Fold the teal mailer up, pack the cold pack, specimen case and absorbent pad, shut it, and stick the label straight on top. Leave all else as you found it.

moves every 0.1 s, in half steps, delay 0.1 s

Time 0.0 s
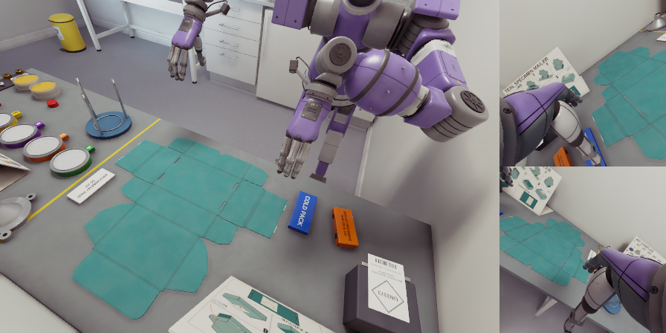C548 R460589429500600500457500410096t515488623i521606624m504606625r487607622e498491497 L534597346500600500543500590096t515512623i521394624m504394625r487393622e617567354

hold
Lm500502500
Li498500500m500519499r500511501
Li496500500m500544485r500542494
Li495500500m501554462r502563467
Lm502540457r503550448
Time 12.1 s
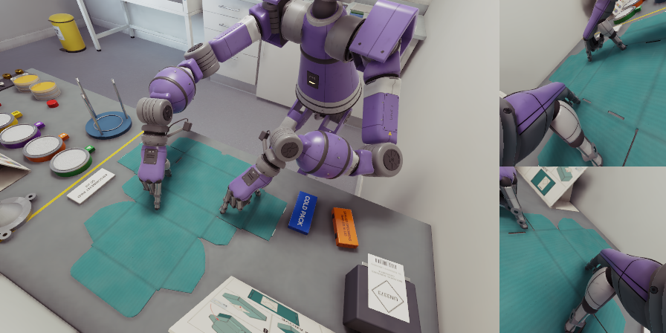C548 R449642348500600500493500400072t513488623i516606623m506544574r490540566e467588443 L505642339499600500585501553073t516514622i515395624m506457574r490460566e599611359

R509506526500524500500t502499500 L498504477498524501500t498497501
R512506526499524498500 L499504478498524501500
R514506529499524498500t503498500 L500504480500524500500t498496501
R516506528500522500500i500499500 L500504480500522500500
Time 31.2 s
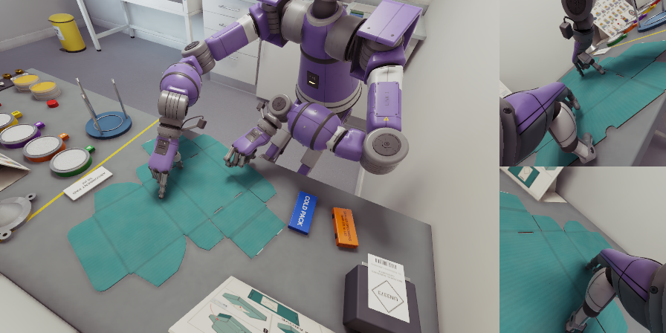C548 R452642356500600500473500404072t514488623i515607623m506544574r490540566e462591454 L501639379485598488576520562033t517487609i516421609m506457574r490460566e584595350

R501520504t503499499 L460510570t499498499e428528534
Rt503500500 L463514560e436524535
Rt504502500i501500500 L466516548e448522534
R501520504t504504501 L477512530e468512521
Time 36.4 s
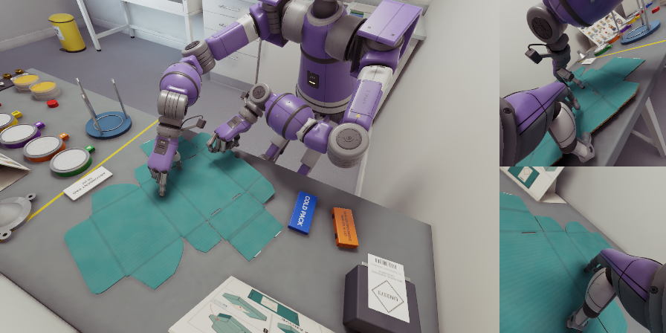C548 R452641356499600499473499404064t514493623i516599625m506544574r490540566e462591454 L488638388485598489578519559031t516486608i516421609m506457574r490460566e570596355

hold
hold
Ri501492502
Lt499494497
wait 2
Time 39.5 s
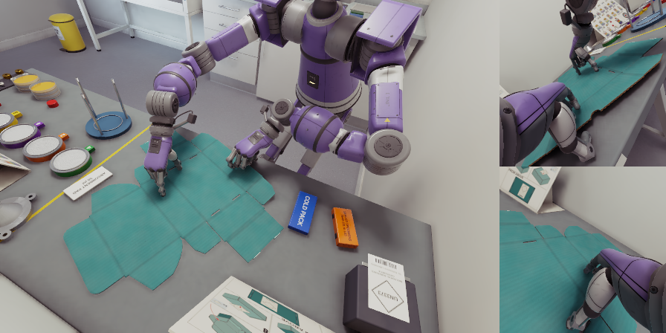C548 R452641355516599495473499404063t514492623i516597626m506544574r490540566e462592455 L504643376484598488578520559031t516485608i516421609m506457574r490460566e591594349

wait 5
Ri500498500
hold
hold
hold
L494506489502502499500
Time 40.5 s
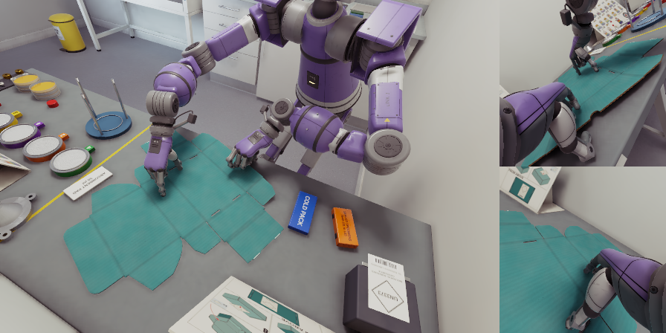C548 R452641355516599495473499404063t514492623i516597626m506544574r490540566e462592455 L504643376484598488578520560031t516485608i516421609m506457574r490460566e591594349

L490510480
L482508473500502500500
Ri500497501 L475500474
L474486475
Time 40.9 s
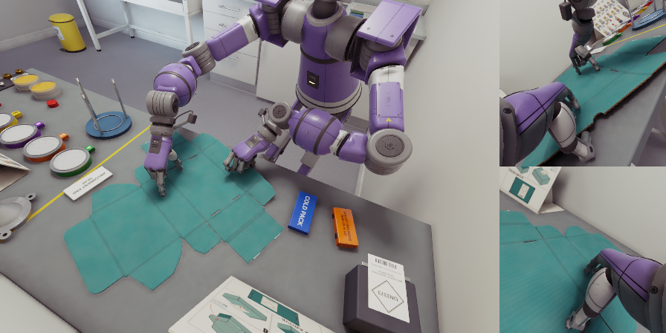C548 R452641355516599495473499404063t514492623i516597626m506544574r490540566e462592455 L501644371484598488579520559031t516485608i516421609m506457574r490460566e591593348

L474472475
L475460474
L474454472t499500500e484466489
L469454468t499499500
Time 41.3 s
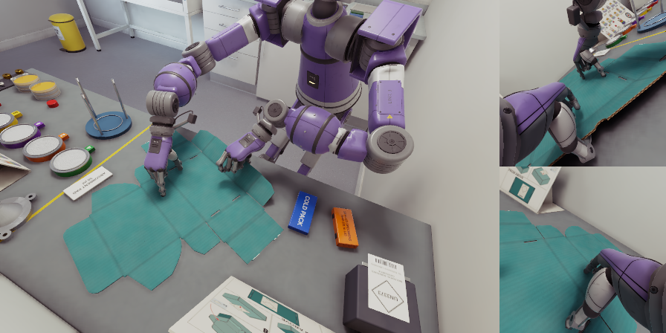C548 R452641355516599495473499404063t515492623i515597626m506544574r490540566e462592455 L497637367484598488579520558033t516487609i516421609m506457574r490460566e589589347

L461460464
Ri500498500 L459474461t500497499
L456484458t500497498
L457498459
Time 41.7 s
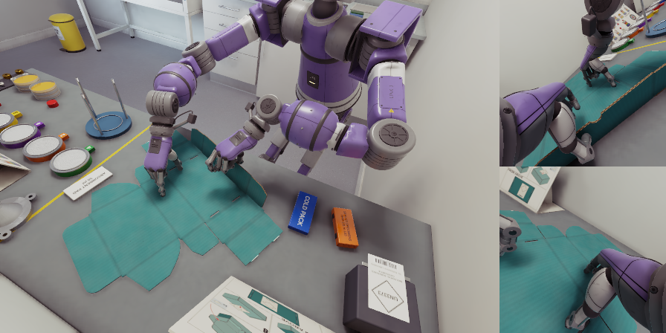C548 R452641355516599495473499404063t515493623i514597625m506544574r490540566e462592455 L490631359484598488579520558033t515487609i516421609m506457574r490460566e585585346

L458506461t501496498e477492502
Ri502497501 L463516460
Ri502496501 L470520467
L502510483500506500500
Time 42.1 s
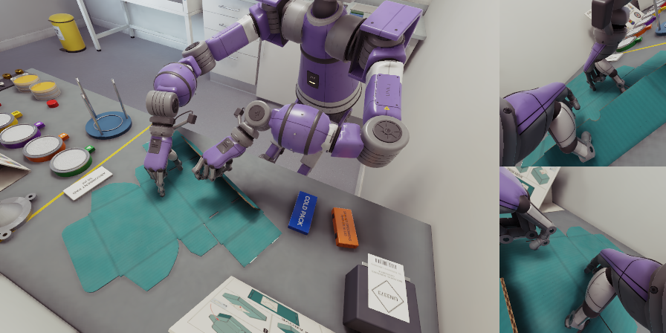C548 R452641355516599495473499404063t516493623i514598625m506544574r490540566e462592455 L482633352484598489579520559031t516485608i516421609m506457574r490460566e581584346

L538492497498512501500t499498499
Ri502495501 L570488500497522502500
L587498500496530505500
L599510486498534504500e626474491
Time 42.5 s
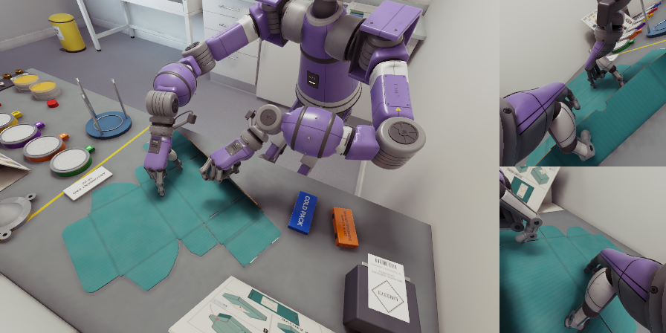C548 R452641355516599495472499404063t517493623i515598625m506544574r490540566e462592455 L494632352480597489586522547029t516483607i516421609m506457574r490460566e596582344

Ri502494502 L601518475500534503500t499501501e627466500
L600524470500534503500t499501501e623466511
L590524477501530502500t500502501e603472518
L560518487501518502500e565480514
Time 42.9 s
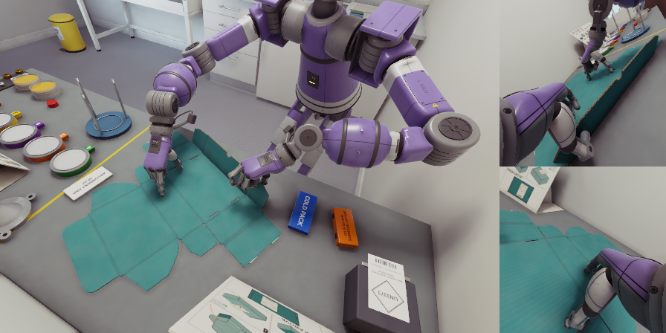C548 R452641355516599495472499404063t516493623i515597626m506544574r490540566e462592455 L513635348476597493593525526030t515484608i516421609m506457574r490460566e620576345

hold
Ri502495501 L502502499
Ri502496501 L499502498
hold
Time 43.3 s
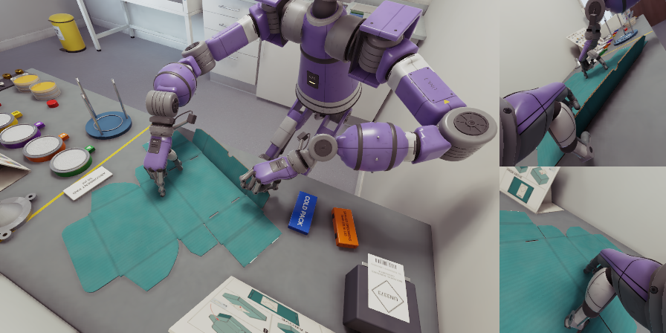C548 R452641355516599495472499404063t517493623i516597626m506544574r490540566e462592455 L517636347476597494594525523031t515485608i516421609m506457574r490460566e623575346

Ri501497500
hold
Ri501498500
Ri501497501
hold
Ri501496501
hold
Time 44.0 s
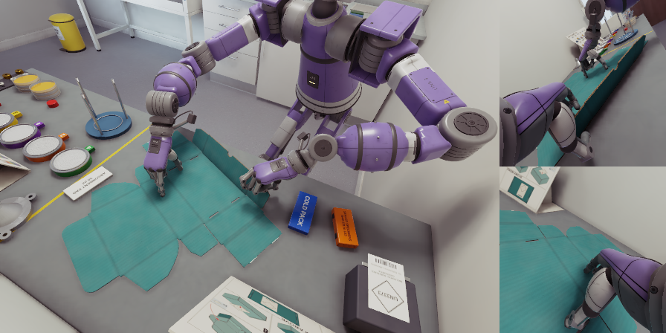C548 R452641355516599495472499404063t516493623i515597626m506544574r490540566e462592455 L516636347476597494594525523031t515485608i516421609m506457574r490460566e623575346

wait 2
Ri501495501
hold
R508526507500494500500 L502502506
R510526507500490500500 L507502512500496500500
R513526508502488499500 L508502517500494500500
R514526509500488497500i502495501 L508500517500492500500
R514526509500488497500 L508500517502492499500
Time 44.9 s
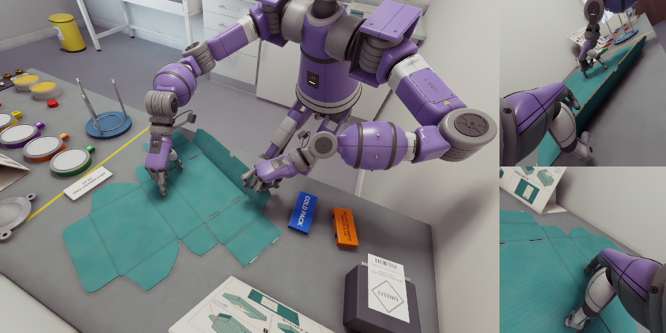C548 R453641356516599496478499402062t517493623i515597626m506544574r490540566e462592455 L518636350476597493593525526031t515485608i516421609m506457574r490460566e624576347

R514526509502488499500 L508500517502494499500
R512526509502490499500 L506500511500496500500
L502502503
hold
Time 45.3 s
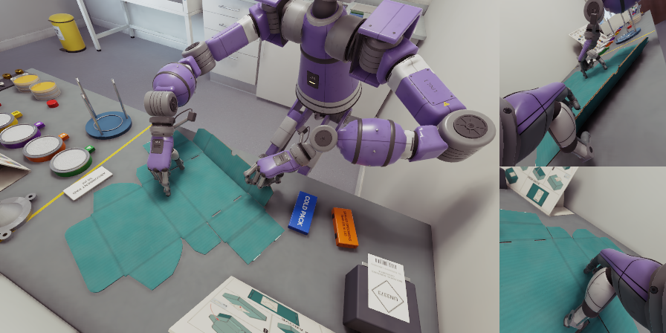C548 R455641356516599496485499401062t518493623i515596626m506544574r490540566e462592455 L519636353476597493592525530031t516485608i516421609m506456574r490460566e625577347

hold
hold
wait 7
L489498478499510498500
L479494456499518498500
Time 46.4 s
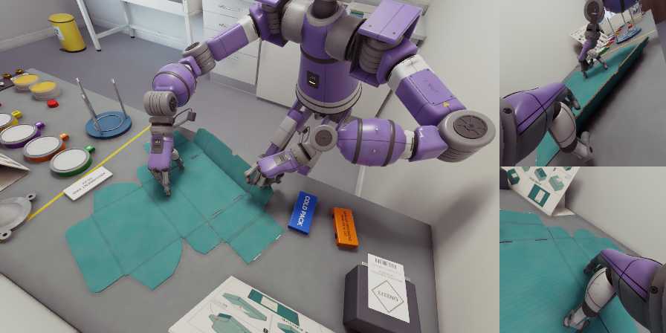C548 R455641356517599496485499401062t518493623i515596626m506544574r490540566e462592455 L519636353476597493592525529031t516485608i516421609m506456574r490460566e624577347

L474488442500522500500
L473488443503524500500
L462486456500526500500e454450479
L452484466500526500500e439446478
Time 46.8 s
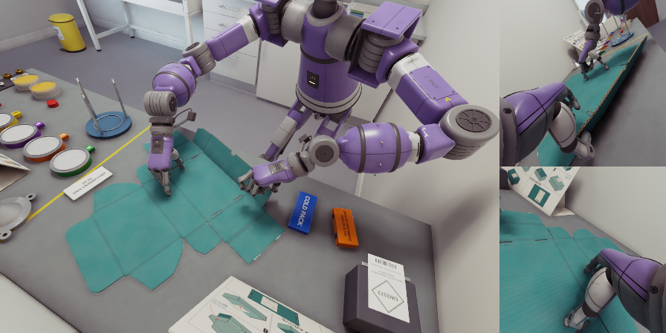C548 R455641356517599496485499401062t518493623i516596626m506544574r490540566e462592455 L515635343476597497596524516031t516485608i516421609m506456574r490460566e621572345

L445482476500528500500e435462483
L440484490500532500500e440496490
L440486510500536500500
L444488532500540500500
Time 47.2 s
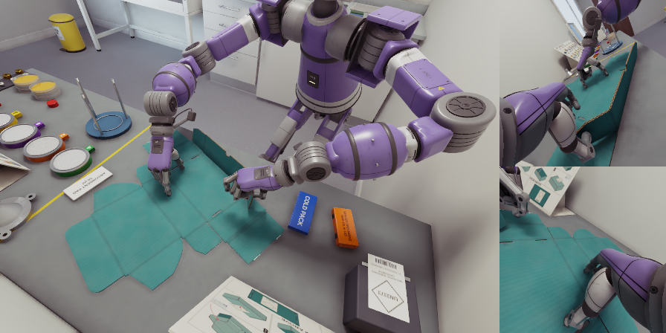C548 R455641356517599496485499401062t518493623i516596626m506544574r490540566e462592455 L503631339476597502597524494032t516486608i516421609m506456574r490460566e605567341

L454488549501542502500t499499500
L468494564501540502500
L481500572500538500500
L495506576500536500500
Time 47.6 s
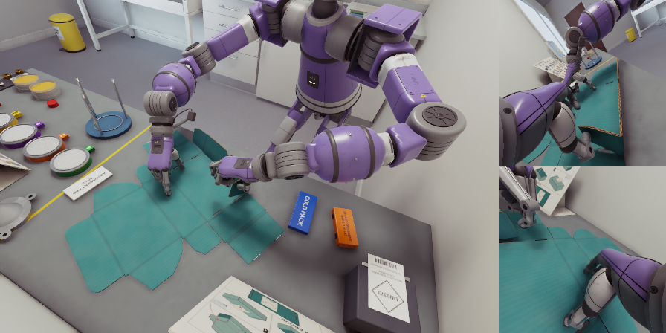C548 R455641356517599496485499401062t518493623i516596626m506544574r490540566e462592455 L495629349477597509591525467031t515485608i516421609m506456574r490460566e598572342

L506516578500532500500e487512502
L518530571500524500500e498510501
L514526542500516500500
L495502476502502499500
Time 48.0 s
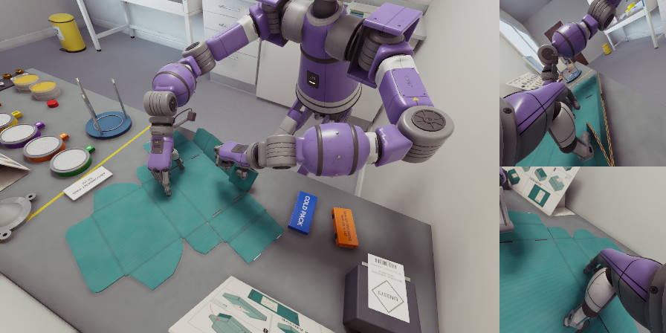C548 R455641356517599496485499401062t518493623i516596626m506544574r490540566e462592455 L497633365479597513582525448031t515485608i516421609m506456574r490460566e596574342

Ri501495501 L483474423502492499500t501500500
L493460400500488500500
L510458400500488500500
L519462396500484500500e515482496
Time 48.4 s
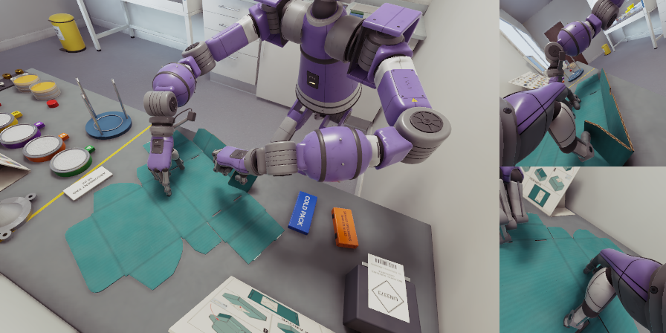C548 R455641356517599496485499401062t518493623i516596626m506544574r490540566e462592455 L495627351479597512584525452031t516485608i516421609m506456574r490460566e596574342

L518472394500484500500e509484498
L509486396498484501500e492494499
L493502398495486504500e474508502
L475520404488492511500e451522504
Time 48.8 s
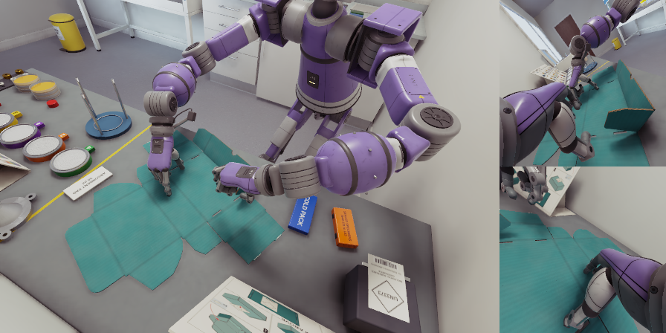C548 R455641356517599496485499401062t518493623i516596626m506544574r490540566e462592455 L498622329477597510589525462031t516485608i516421609m506456574r490460566e595572342

L461534407484498515500
L454544415480500517500
L453554430479498516500
L455564449476498515500
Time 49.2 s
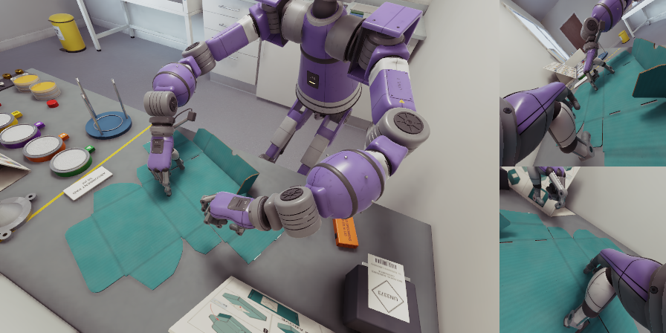C548 R455641356517599496485499401062t518493623i516596626m506544574r490540566e462592455 L491629311466594499587531460031t516485608i516421609m506456574r490460566e579580346

Ri501496501 L462560469477498512500
L478536487485498506500
hold
hold
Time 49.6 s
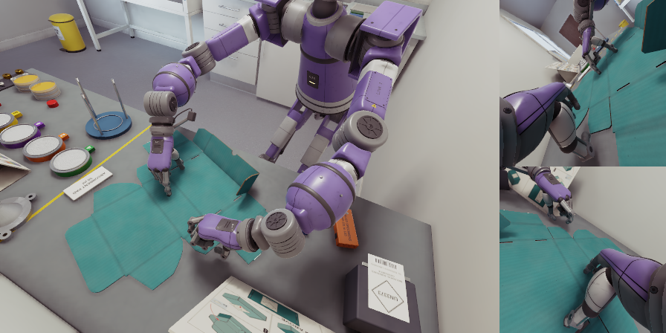C548 R455641356517599496485499401062t518493623i516596626m506544574r490540566e462592455 L484638305460591488585532458031t516485608i516421609m506456574r490460566e571584349

R505526506
hold
Ri500496501
L499502498
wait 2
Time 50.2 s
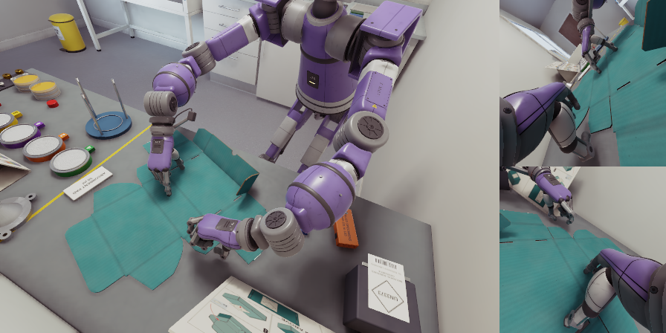C548 R455641356517599496485499401062t518493623i515596626m506544574r490540566e462592455 L484638305460591487585531458031t516485608i516421609m506456574r490460566e571584349

Ri501497500
Ri501498500
hold
Ri501498501
hold
L497514502
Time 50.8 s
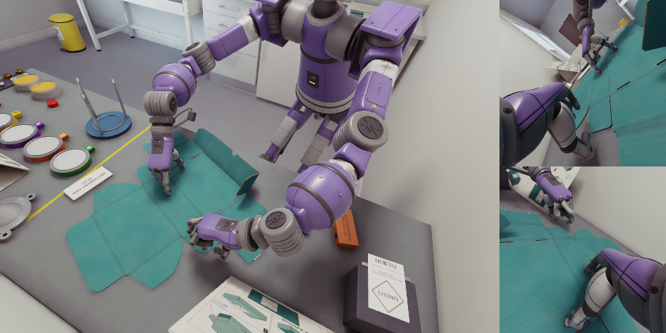C548 R455641356517599496485499401062t518493623i515596626m506544574r490540566e462592455 L484638305460591487585531458031t516485608i516421609m506456574r490460566e571584349

L496534508498500501500
L492538513
Ri501499500 L491524512
L487508510502500499500
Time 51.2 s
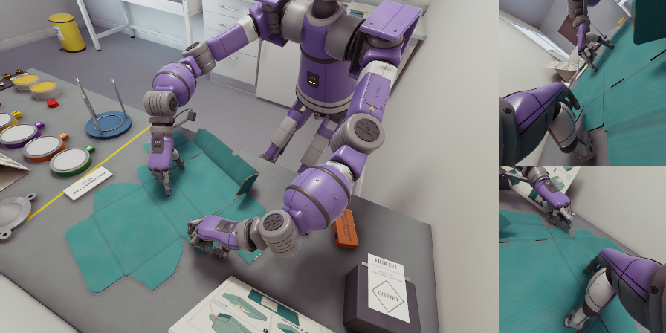C548 R455641356517599496485499401062t518493623i515596626m506544574r490540566e462592455 L483643307459590486585532458031t515485608i516421609m506456574r490460566e570587351

Ri501500500 L486506511t500501500
L487506510502500499500
Ri502500500 L488506511t501500500
L490498510502500499500t502499500
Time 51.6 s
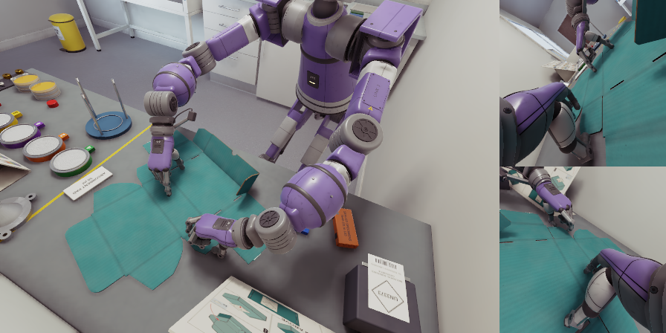C548 R455641356516599496485499401062t517493623i515596626m506544574r490540566e462592455 L482643308461591487585531458033t514487608i516421609m506456574r490460566e570587351

L489486508503500498500t503498500
L487472510505500496500
L482460513508502497500t504497499
L479458518508502494500t504496499e495468494
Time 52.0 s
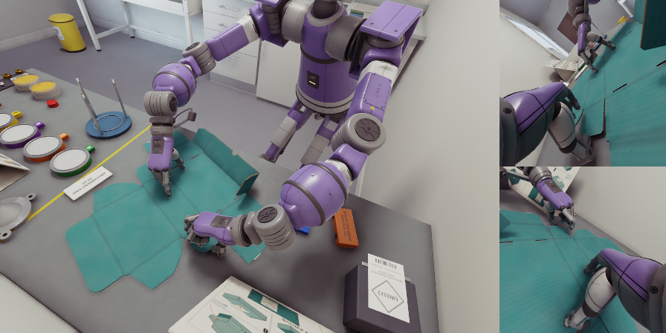C548 R455641356516599496485499401062t518493623i515596626m506544574r490540566e462592455 L482639309463592488586529459034t514488609i516421609m506456574r490460566e571584350

L474460525508500494500t505495498e493468490
Ri502499500 L484472515
Ri502499501 L508494491501500502500t505495498
L528528471495500506500
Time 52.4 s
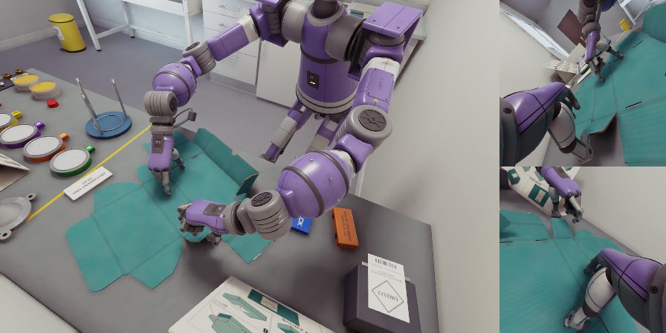C548 R455641356516599496485499401062t518493623i516596626m506544574r490540566e462592455 L479632311466593491587528459031t514485607i516421609m506456574r490460566e570579348

Ri501498501 L530560467491500512500t501500500
L522564479493500510500t498502501
Ri501499500 L507538492
Lt498502501
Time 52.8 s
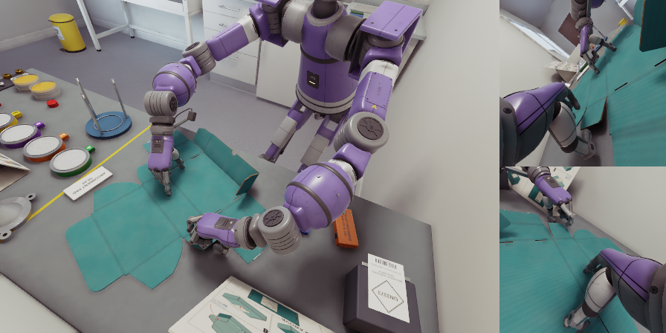C548 R455641356517599496485499401062t518492623i516596626m506544574r490540566e462592455 L484641306460591487585532458030t517484607i516421609m506456574r490460566e571586350

Ri501500500
hold
Ri501500500
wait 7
L491506504
